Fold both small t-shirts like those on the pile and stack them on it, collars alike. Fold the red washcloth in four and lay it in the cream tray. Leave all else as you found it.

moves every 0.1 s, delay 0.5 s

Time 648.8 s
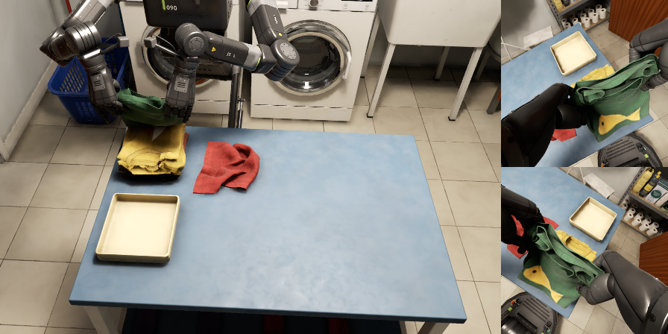C547 R416720510525588540508539408002t516535623i522552626m503552628r488542618l472588610e360706568 L451720509476588540510461592000t525441616i520426625m505463620r488445621l472416610e528701546

hold
hold
hold
R500498502 L501498502
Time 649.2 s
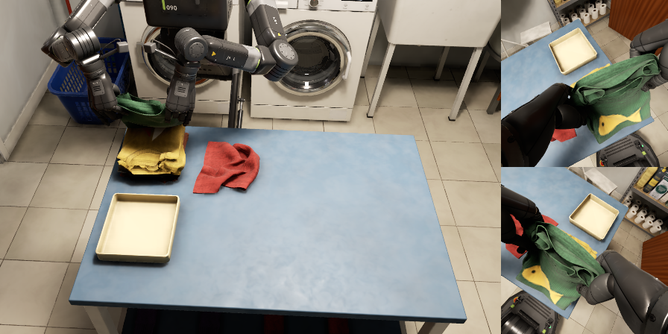C547 R416720509525588541508540409002t516535623i522552626m503552628r488542618l472588610e361705567 L451720508476588541509460591000t525441616i520426625m505463620r488445621l472416610e528701546

hold
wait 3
R500500500501500500500 L500501500501500500500
R500502498503500500500 L500502498503500500500
R500504495504500500500 L500504496504500500500
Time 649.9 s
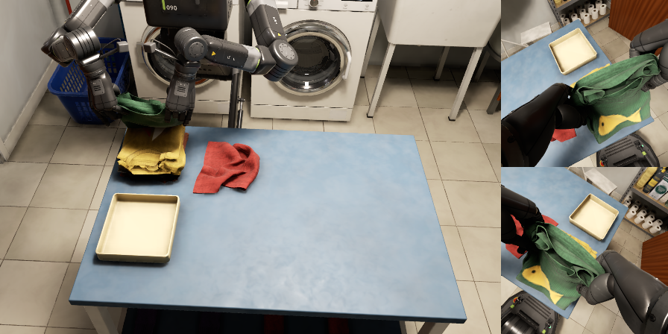C547 R416720509525588541508540409002t516535623i522552626m503552628r488542618l472588610e361705567 L451720509476588541509460591000t525441616i520426625m505463620r488445621l472416610e528701546

R500505493505500500500 L501505493505500500500
R500507491506500500500 L501508491506500500500
R500509490508500500500 L501509489508500500500
R500510489509500500500 L501510489509500500500
R500510489509500500500 L501510489509500500500
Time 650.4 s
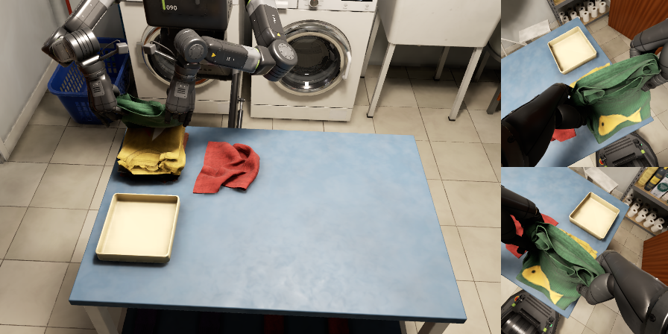C547 R416721508525586544508543410002t516535623i522552626m503552628r488542618l472588610e362705567 L451721508476587544509457590000t525441616i520426625m505463620r488445621l472416610e527701546

R500510489509500500500 L501510489508500500500
R500511490508500500500 L500510490508500500500
R500510491508500500500 L500510490509500500500
R500510491508500501500e518483490 L501510491509500500500
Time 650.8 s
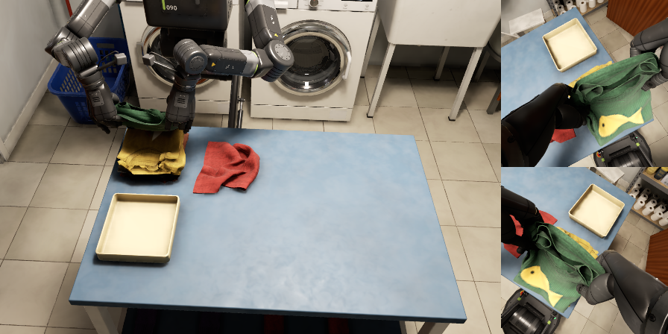C547 R416725504525582552508552415002t516535623i522552626m503552628r488542618l472588610e367703563 L451725504476582553510448585000t525440616i520426625m505463620r488445621l472416610e523701545

R500510491509500501500e521479489 L501510491508499499500
R499510491509500500500e524478489 L501510492508499500500
R500509493507500500500 L501509493507500500500
R500506494506500500500 L501507494506500500500
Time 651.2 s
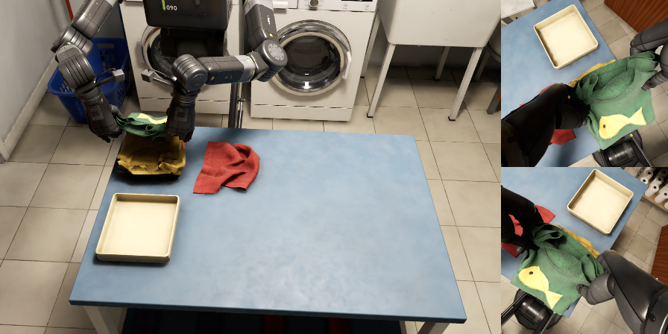C547 R416729500525575562508562422002t516535623i522552626m503552628r488542618l472588610e373699560 L451729500476575562510438578000t525440616i520426625m505463620r488445621l472416610e518700544

R500504497504500500500 L500504496504500500500
R500503499503500500500 L501503498503500500500
hold
R500500501
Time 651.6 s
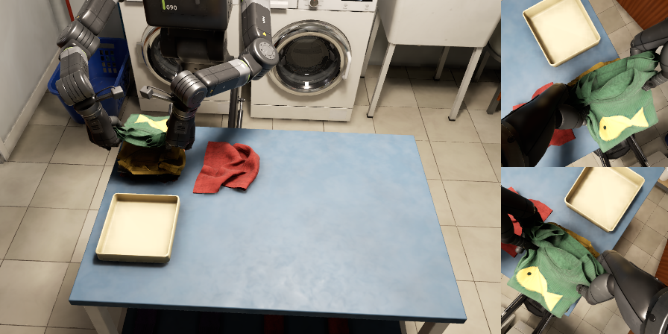C547 R416733497525567570508571430002t516535623i522552626m503552628r488542618l472588610e381692556 L451733497476567570510430570000t525440616i520426625m505463619r488445621l472416610e512698543

L500499501
hold
hold
hold
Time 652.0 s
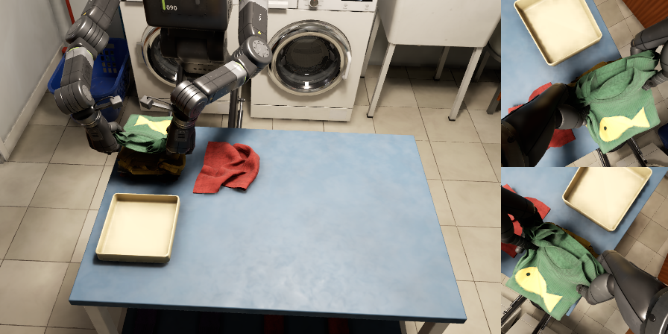C547 R416735495525563573508574433002t516535623i522552626m503552628r488542618l472588610e389688554 L451735495477564574510426567000t525440616i520426625m505463619r488445621l472416610e508696542

R500498503
R500498504
hold
L501499501501500500500
hold
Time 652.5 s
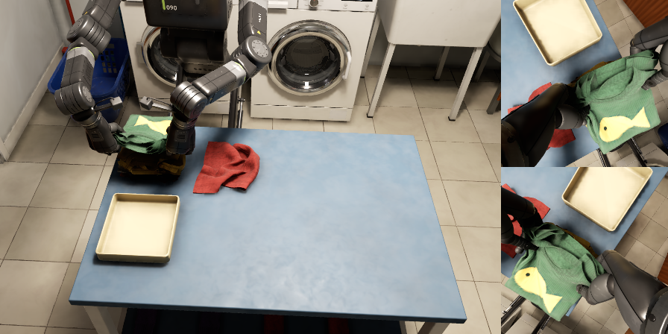C547 R416735495525564573508574433002t516535623i522552626m503552628r488542618l472588610e389687554 L451735495477564573510426567000t525440616i520426625m505463619r488445621l472416610e508696542

hold
L500498502
hold
hold
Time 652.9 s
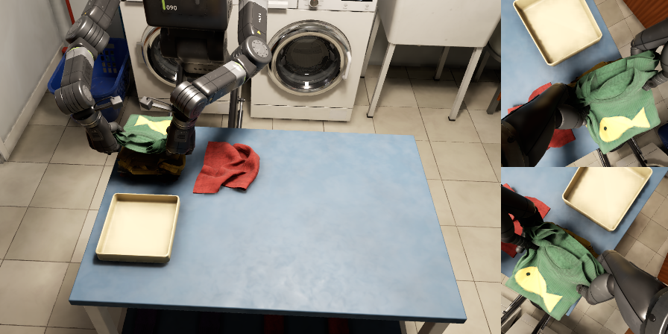C547 R416735495525564573508574433002t516535623i522552626m503552628r488542618l472588610e388688554 L451735495477564574510426567000t525440616i520426625m505463619r488445621l472416610e508696542

hold
hold
hold
hold
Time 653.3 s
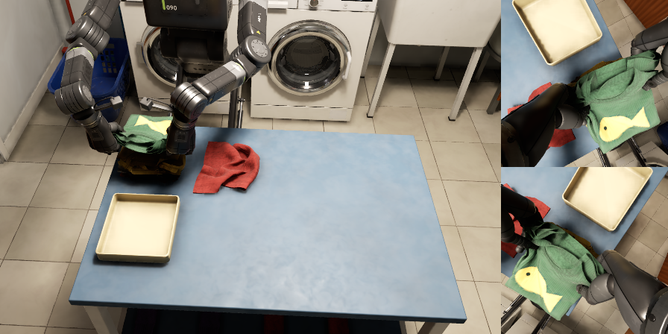C547 R416735495525564573508574433002t516535623i522552626m503552628r488542618l472588610e388688554 L451735495477563574510426566000t525440616i520426625m505463619r488445621l472416610e507696542

R499497503t505542477m503482490r500500501 L501498502499500500500t496481486m500501499l500501500
R499496505t503530486i498482491m502492493r499506502l501498500 L501496503t494493495i501515497m499492503r499495501l500502500
R498495506499500500500t501505498i499506500m501512500r498524505l500495501 L502496504t491520506i501506500m498477506r499486501l500503500
R498496506t500486501i500520500m501520498r497531504l500491500 L502495505499499500500t490539508i501500500m499468505r500482500l500505499
R498496505499500500500t500481502i501521500r499522501l501494499 L502496505t491540507i500498500m500473503r501487499
R499495505499500500500t499480501i501519498m500514498r501508499l501496498 L501495505499500500500t496529502m501478500r500492499e507497499
R500495505t500492500i500507499m500507500r501505499 L501495504499501500500t499510500m501483499r500497500e507494499
R500495505499500500500t500499500i500501499m500503500r501505499l500501499 L502494504498500500500t500501500m501487499e508494498
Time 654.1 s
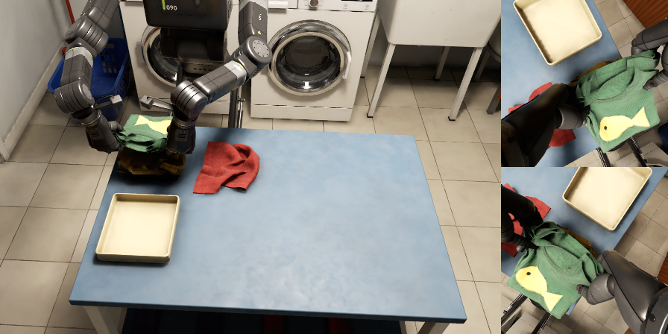C547 R416734496525564573508574433004t515536623i520555626m504556627r487550621l472584611e386689554 L451734496477564573510426567000t524444617i521426625m504455622r487439622l472418610e509696542

R499495505499500500500i500498500 L501495505m500494500
R499495505 L502496505499500500500t500498500m499504501
R500497504499500500500 Lm499508501
R500498502 L500498502i500501500
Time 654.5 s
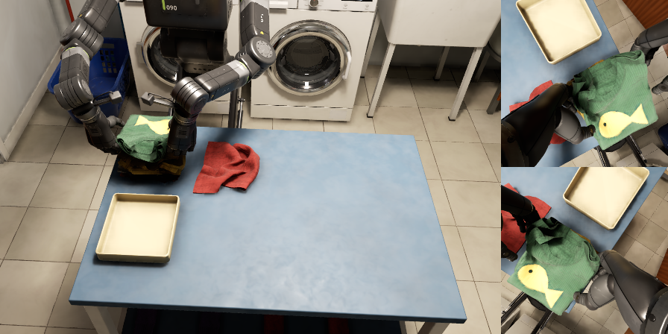C547 R415732498525565572508573432044t515517624i521577625m504575625r487572622l473577610e382692555 L452733497477565573510427568046t515484624i521424625m504423624r487425621l472422609e512696542

L500498501
hold
hold
hold
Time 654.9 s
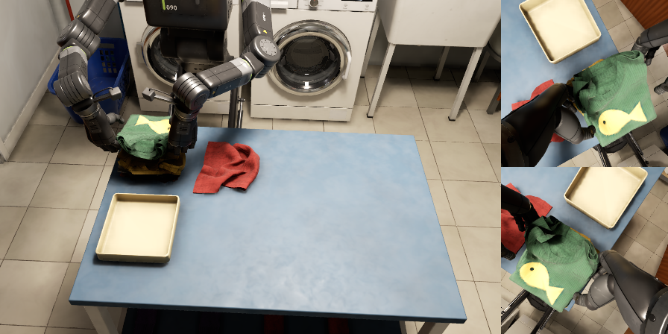C547 R415731499525566571508572431042t515518625i521575625m504576625r487576621l472578609e379693556 L452732498477566572510428569044t515482624i521424625m504421625r487425622l472422609e515696542

hold
R501499501
hold
hold
R500498501
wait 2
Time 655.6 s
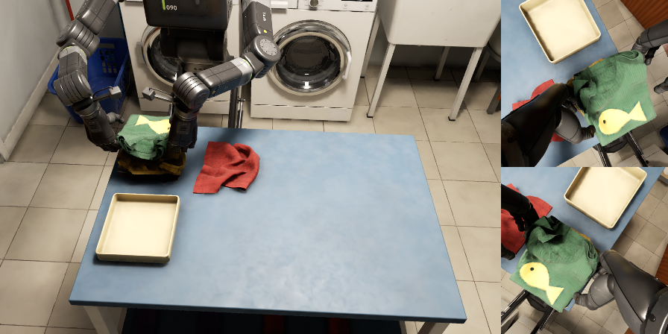C547 R415731499525566571508572431042t515518625i521575625m504576625r487576621l472578609e379693556 L452731498477566572510428569042t515482624i521425625m504424625r487425622l472422609e514696542

hold
hold
R499499500499500500500 L502499500499500500500
R497499499498500500500 L503499498498500500500
R494498497497501500500 L505498496496500500500
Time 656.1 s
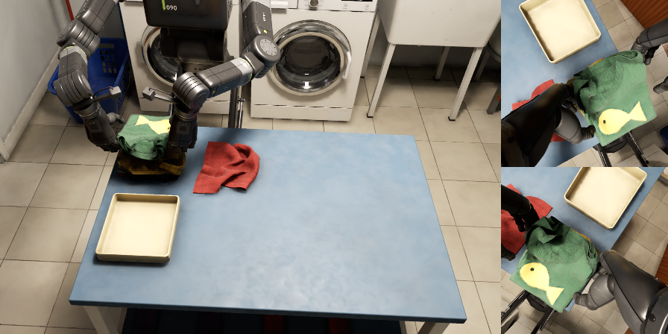C547 R415731498525566571508572431042t515518625i521575625m504576625r487576621l472578609e380692556 L452731498477566572510428569042t515482624i521425625m504424625r487425622l472422609e514696542

R492498496495501500500 L507498494495501500500
R490498494493501500500 L509497492493501500500
R489498494492501500500 L511498491492501500500
R488497493491501500500 L512497491491501500500
R487497493491501500500 L512497491491501500500
R487497494490501500500 L512497491490501501500
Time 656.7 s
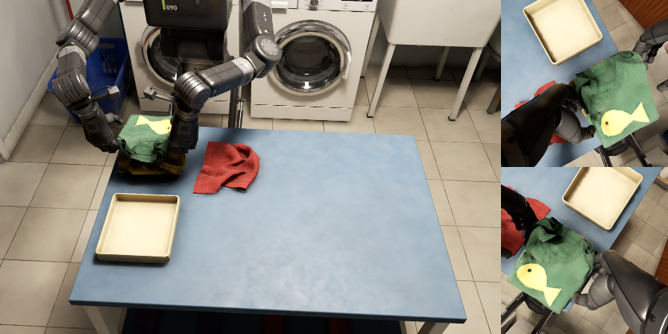C547 R413731497525569568507569428042t515518625i521575625m504576625r487576621l472578609e378693557 L454731496477569569510431572042t515482624i521425625m504424625r487425622l472422609e516695542

R488497494490501500500 L512497491490501501500
R488496495489501501500 L512496492490501500500
R490495496489501500500 L510494494489501500500
R492494499489501500500 L508494497489500500500
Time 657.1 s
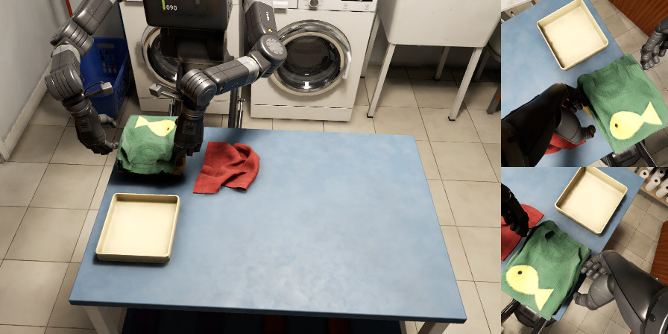C547 R408731493526577558506559420042t515518625i521575625m504576625r487576621l472578609e373694558 L459731491478577560511441580042t515482624i521425625m504424625r487425622l472422609e520695543

R494492500489500500500 L506493499489500501500
R496490501489500501500 L504490500489500501500
R496488501489500501500 L504488500489500501500
R496486501489500500500 L504486500489500500500
